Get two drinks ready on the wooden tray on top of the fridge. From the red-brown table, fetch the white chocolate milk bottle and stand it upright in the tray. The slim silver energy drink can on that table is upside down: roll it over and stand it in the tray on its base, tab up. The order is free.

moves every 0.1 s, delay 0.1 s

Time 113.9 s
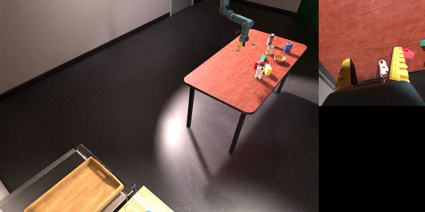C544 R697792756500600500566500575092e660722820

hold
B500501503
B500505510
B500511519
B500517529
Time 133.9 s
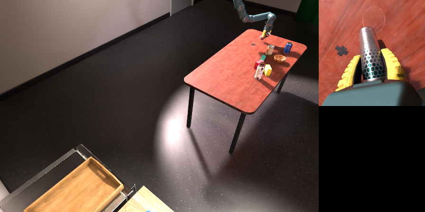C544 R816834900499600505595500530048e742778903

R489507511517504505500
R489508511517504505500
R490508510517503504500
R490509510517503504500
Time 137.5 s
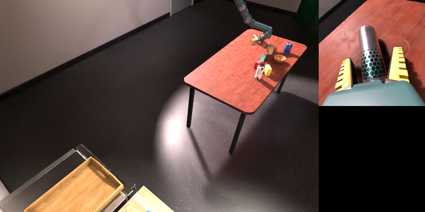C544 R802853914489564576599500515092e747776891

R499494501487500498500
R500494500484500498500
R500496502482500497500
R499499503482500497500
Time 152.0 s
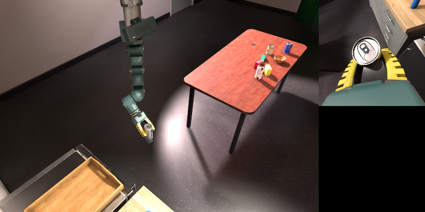C544 R477778481553564445428500430047e456776579

B536456464
B535461467
B533464469
B531468471
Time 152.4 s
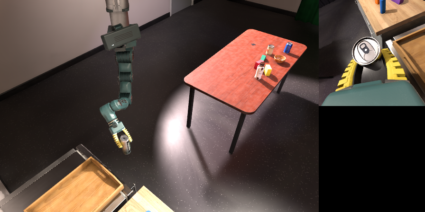C544 R448778462548564440422500438047e435776560

B529472473
B526475476
B524479479
B521482482
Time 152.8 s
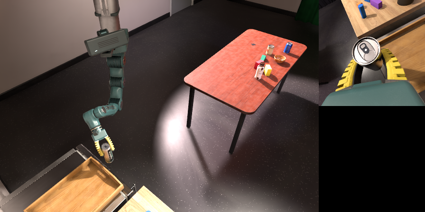C544 R423778447542564436416500445047e419776546

B517485485
B514489488
B510492491
B506495494
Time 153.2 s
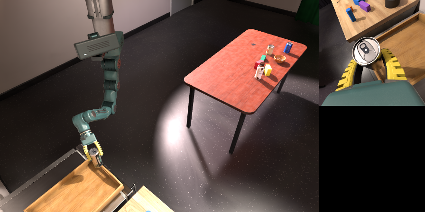C544 R406778439538564434413500450047e410776539

hold
hold
hold
hold
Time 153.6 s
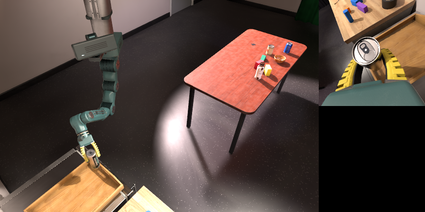C544 R404778437538564433413500451047e409776537

hold
R495503491
R490508481500501500500
R486511471499502500500
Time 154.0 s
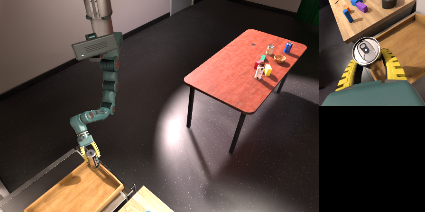C544 R403779436538564434413500451047e408776536

R484516467499503500500
R485523471
R488529479500502501500
R493534489
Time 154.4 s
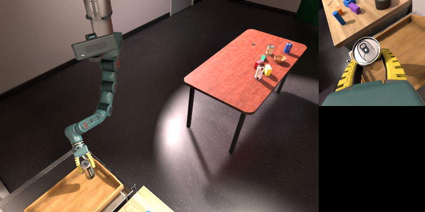C544 R397787423537564432412501453047e405771529

R498535496
R499532500
R500527501
R500517500
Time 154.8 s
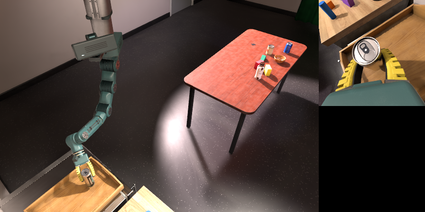C544 R395802420535564432411500454047e405771528

R500510500
R500505500
R499502500
R500501500
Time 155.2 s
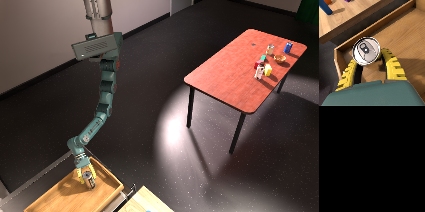C544 R395808420535564432411500454047e405772529

hold
R500501500
hold
R500501500500500500540
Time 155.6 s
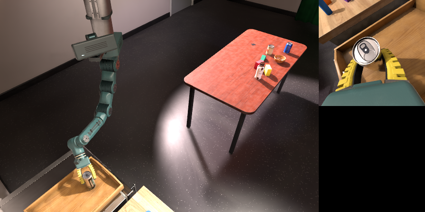C544 R395808420535564432411500454047e405772529

R500501500500500500540
R500501500500500500540
R500500500500500500533
hold
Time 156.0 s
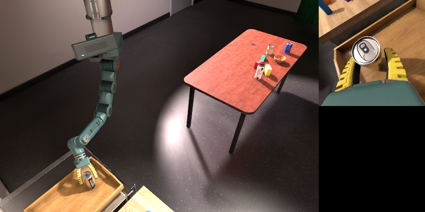C544 R395808420535564432411500454071e405772529

hold
R499499501
R497494506
R493488513
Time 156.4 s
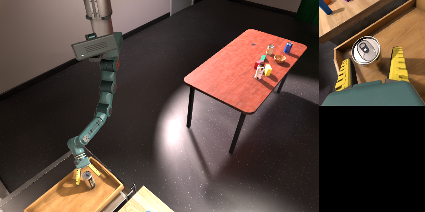C544 R395808420535564432411500454092e405772529

R490482520
R488477524
R490474528
R493472530
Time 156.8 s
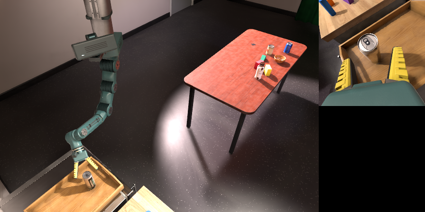C544 R391800428535564432411500454092e404775535

R496470533
R498469532
R500476527
R501483519
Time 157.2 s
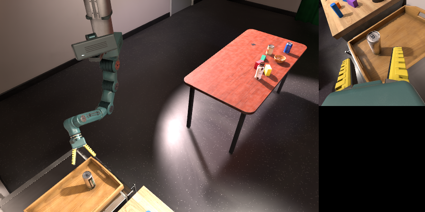C544 R389787443534564432411500455092e404778543

R501490510
R500496504
hold
hold
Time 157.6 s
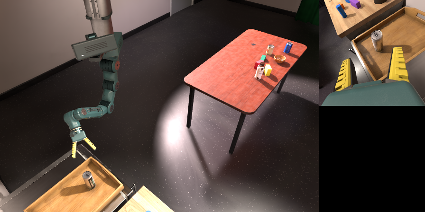C544 R389782448535564432411500454092e405779545

hold
hold
hold
R501500500
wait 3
B499501501
B498502502
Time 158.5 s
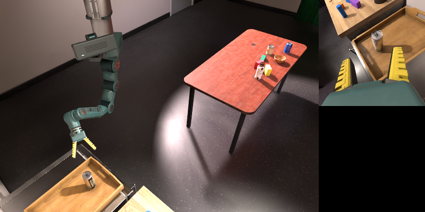C544 R389782448535564432411500454092e405779545

B495504504
B492506507
B490508510
B487510512
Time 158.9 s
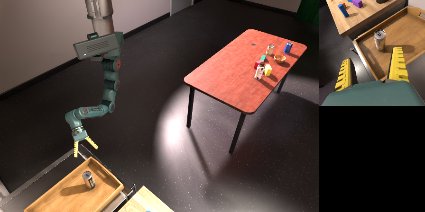C544 R392782450536564433412500453092e407779547

B485512514
B483514517
B480516519
B477519521
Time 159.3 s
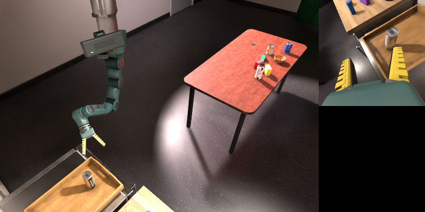C544 R404782455539564434414500449092e414779552

B475522523
B474525525
B472527527
B470530529
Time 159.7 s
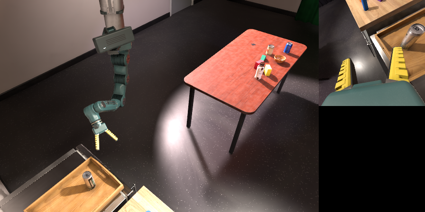C544 R423782464543565437418500443092e426779562

B468533531
B466536533
B466539534
B465542536
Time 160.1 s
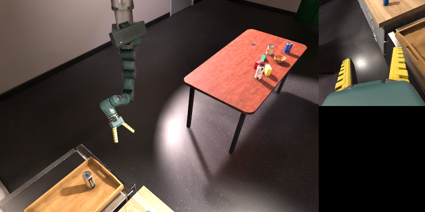C544 R449782479549565442424500436092e442779577

B465545537
B465549538
B464552540
B464554541
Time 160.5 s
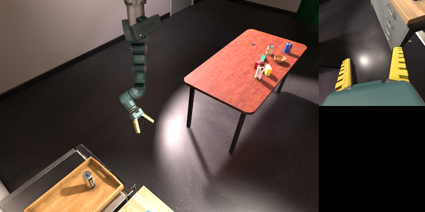C544 R481782499556565448431500427092e463779596

B465557542
B466560542
B468563543
B469565544
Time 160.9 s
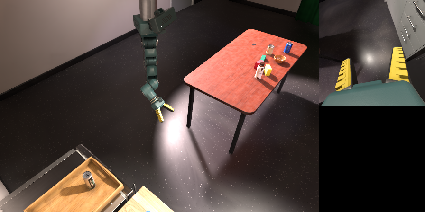C544 R513782521561565454440500420092e488779618

B470566544
B473568544
B476570545
R501500500 B478571545
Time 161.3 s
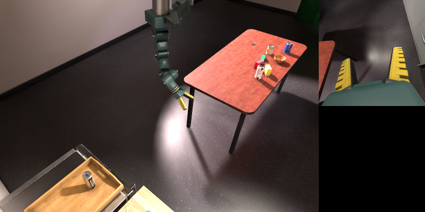C544 R556782555567565464453500412092e514779643

B480571545
B482571544
B485570544
B488570544
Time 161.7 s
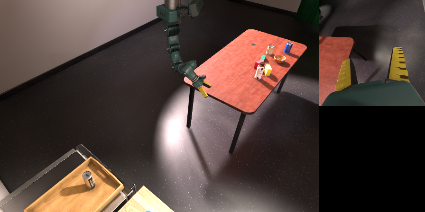C544 R595782588572565474466500406092e541779670

B491569543
B493568542
B495566541
B498564540
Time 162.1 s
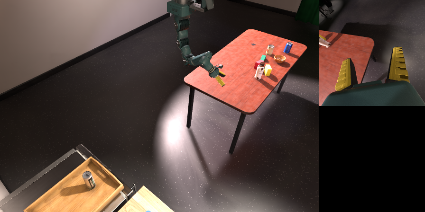C544 R631782622575565484479500402092e566779695

B500562539
B502559538
B503556537
B504553536
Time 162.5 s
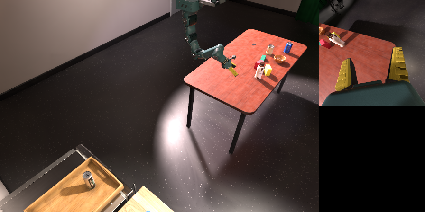C544 R661782653576565493491500400092e588779718

B506550534
B507547532
B508544530
B508540528
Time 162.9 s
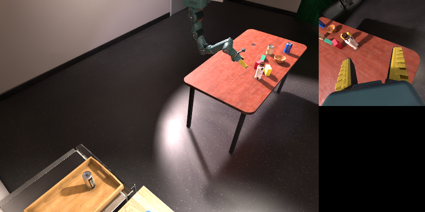C544 R686782681576565501502500400092e606779738

B508537526
B508534524
B508530523
B508527521
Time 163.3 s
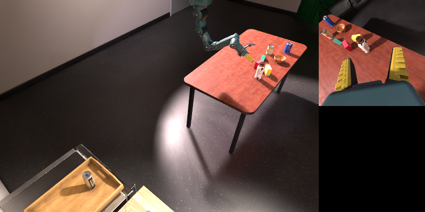C544 R702782700576565507509500400092e619779753

B507524518
B507520515
B506517513
B504514511
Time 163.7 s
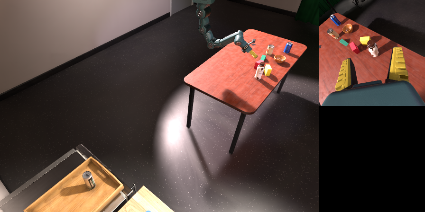C544 R715782718575565512516500401092e628779762

B504511509
B503508506
B502505504
hold
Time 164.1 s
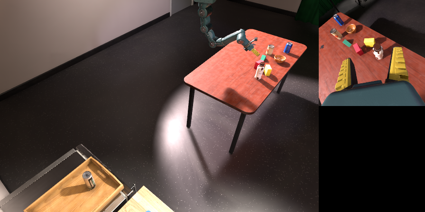C544 R720782724575564514518500402092e632779767

hold
hold
hold
hold
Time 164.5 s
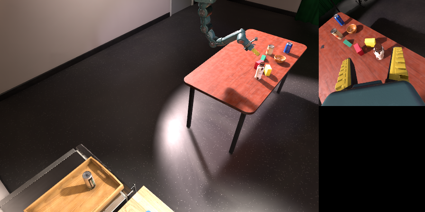C544 R721782725575564514519500402092e633779768

R501513498500500499500
R503527496500500498500
R503540495500501497500
R504549493501501497500
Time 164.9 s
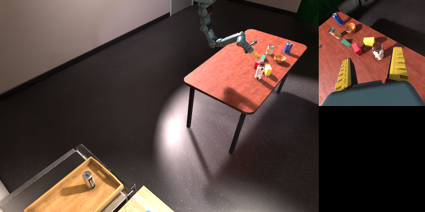C544 R722790724576563514519500402092e631780768

R504554493501501496500
R505552492500501496500
R503542494500501497500
R502529495
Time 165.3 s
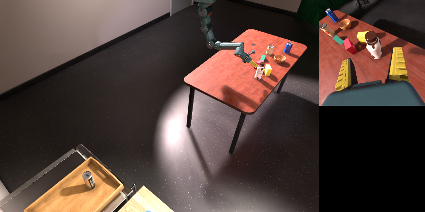C544 R724813721579559515518501402092e628783770

R501517498500501499500
hold
hold
R500500500
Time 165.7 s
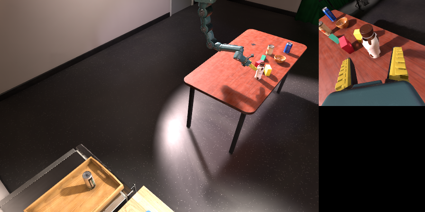C544 R725819720581558514517500401092e628783769

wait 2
R509506501
R518512503
R526517504500500499500
R529521505
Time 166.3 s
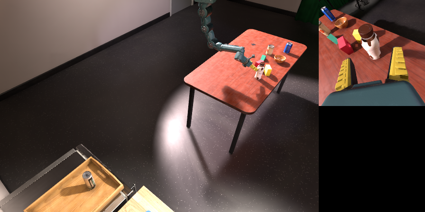C544 R729821721580558514517500401092e631782768

R530521505
R528519505499500500500
R523516504
R517512503
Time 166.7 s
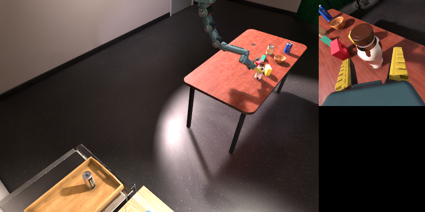C544 R742830723581557515518500402092e641777764

R511508502
R507505501
R503503500
hold
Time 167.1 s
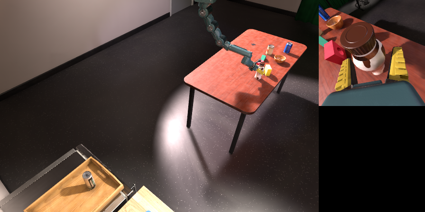C544 R747835724581557514518500402092e647772762

hold
R500500500500500500460
R500500500500500500460
R500500500500500500460
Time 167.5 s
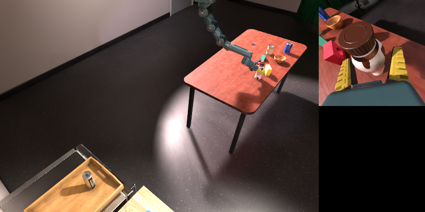C544 R747835724581557514517500402092e648772762

R500500500500500500460
R500500500500500500460
R500500500500500500460
R500498500500500500490
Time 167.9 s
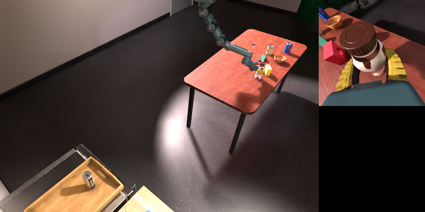C544 R747835724581557514518500402060e648772762

R500489500500500500490
R501476499500500500490
R503462498
R502454499
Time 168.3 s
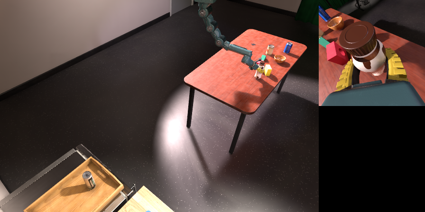C544 R747830724581557514517500402060e646774763

R501451500
R501451500500501499500
R502451499500503499500
R502451499500505500500
